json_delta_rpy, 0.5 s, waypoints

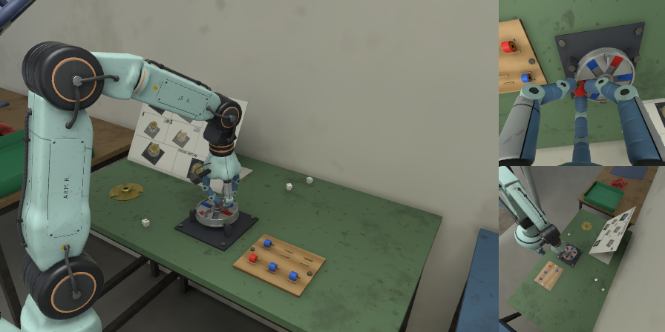R 372 -101 952, 8 3 -100, 66 75 7, 14, tips 0 -16 146, 11 6 145, -15 7 146. Base. Camera -375 -585 1523, 78 43 -47, 49 -87 2

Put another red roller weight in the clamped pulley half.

{"arm": {"position": {"x": -1.4, "y": 35.9, "z": 0.8}, "rotation": {"roll": 1.0, "pitch": 4.2, "yaw": 20.5}, "grip": 0.07, "thumb": {"thumb_x": 0.0, "thumb_y": 1.5, "thumb_z": -0.8}, "index": {"index_x": -1.0, "index_y": -0.4, "index_z": 0.0}, "middle": {"middle_x": 1.7, "middle_y": -2.4, "middle_z": -1.1}}, "base": {"forward": 0.0, "left": 0.1, "turn_left": 0.0}}
